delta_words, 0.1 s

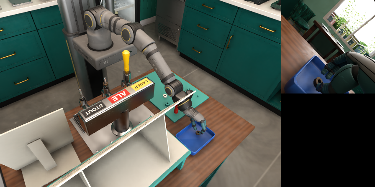R 269 709 489, 22 94 -26, 60 -34 -72, 19, tips 13 21 105, 20 53 106, 5 53 106. Base. Camera 747, 1 71 71, 100 -2 0

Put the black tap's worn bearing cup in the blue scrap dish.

R right 1 up 13 open 14t500493500i500509500m500509500 B500500500
